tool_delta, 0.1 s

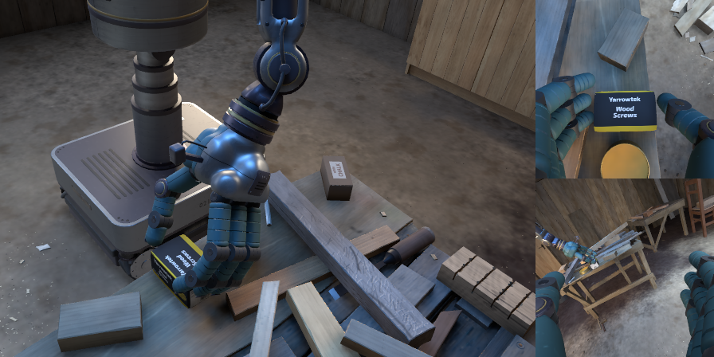R -769 458 1079, 46 7 -88, -82 41 -39, 202, tips 0 -119 232, 37 116 235, 0 116 235, -37 116 235. L -98 621 558, -41 83 -38, -66 2 75, 112, tips 0 70 232, 37 -59 234, 0 -70 235, -37 -69 234. Camera 699, 5 62 78, 100 -8 0

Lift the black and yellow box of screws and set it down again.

R500500499500500500500 L518500465502500496516t500508500i500486501m500493500r500494500
